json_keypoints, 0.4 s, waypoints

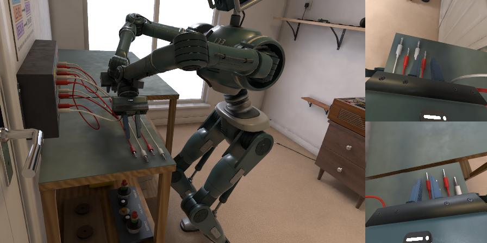R 458 -241 62, 1 -70 -71, -100 -1 0, 20. L 464 198 61, 3 71 -71, 100 -4 0, 23. Base. Camera 647 913 448, -40 -82 -41, -91 39 11
{"right": {"points": [456.7, -156.2, 147.3, 478.3, -240.3, 62.0, 437.8, -240.8, 61.9]}, "left": {"points": [460.6, 113.3, 145.9, 485.7, 197.4, 61.1, 442.3, 199.2, 61.2]}, "base": [0.0, 0.0, 0.000]}

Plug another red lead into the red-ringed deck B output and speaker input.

{"right": {"points": [460.2, -155.0, 98.9, 478.9, -239.8, 13.7, 438.5, -239.0, 13.6]}, "left": {"points": [464.7, 113.0, 99.6, 487.2, 197.5, 14.6, 443.7, 197.8, 14.6]}, "base": [0.2, 0.0, 0.000]}
